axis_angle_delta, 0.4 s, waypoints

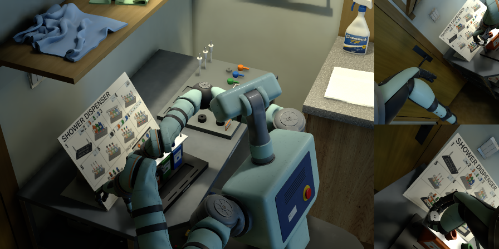R 472 103 122, 0 0 -100, 100 -4 0, 16, tips 8 25 104, 22 52 105, 5 57 105. L 302 384 314, 0 0 -100, -100 0 0, 81, tips 13 10 103, 18 -89 104, 3 -90 105. Base. Camera -395 1083 1329, 44 -65 -61, -84 -55 -2

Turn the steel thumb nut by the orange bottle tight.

right position: 0.1 -0.1 0.0; rotation: 0.00 0.02 -1.00 6.2; gripper: 0.0; thumb: 1.2 2.2 -0.8; index: -0.4 -1.2 -0.4; middle: 0.0 -1.6 -0.7
left position: 0.0 0.0 0.0; rotation: 0.75 -0.65 0.11 0.1
base: 0.0 0.0 0.0
